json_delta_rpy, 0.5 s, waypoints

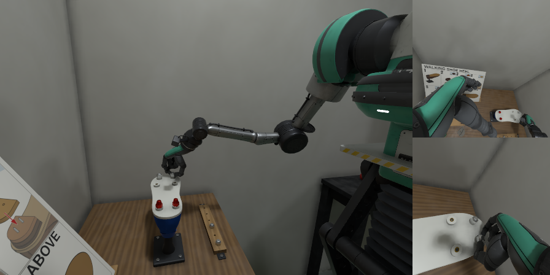R 469 -443 169, 0 1 -100, 71 -70 0, 4, tips 18 33 106, 18 61 108, 7 43 65, -10 41 58, -22 41 53. L 498 29 646, -4 -73 -68, -93 -23 29, 96, tips 15 12 123, 21 -106 124, 4 -106 125, -13 -107 122, -28 -104 102. Base. Camera 514 261 494, -23 -94 -24, -97 23 2

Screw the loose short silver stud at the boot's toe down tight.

{"right": {"position": {"x": -1.4, "y": 3.3, "z": -1.3}, "rotation": {"roll": -0.3, "pitch": 0.2, "yaw": -60.2}, "grip": 0.00, "thumb": {"thumb_x": 1.3, "thumb_y": 13.2, "thumb_z": -6.7}, "index": {"index_x": 3.1, "index_y": -15.6, "index_z": -8.7}, "middle": {"middle_x": 0.0, "middle_y": 1.0, "middle_z": -1.1}, "ring": {"ring_x": 0.0, "ring_y": 0.9, "ring_z": -1.8}, "little": {"little_x": 0.0, "little_y": 0.9, "little_z": -1.7}}, "left": {"position": {"x": 0.1, "y": 0.8, "z": 0.0}}}
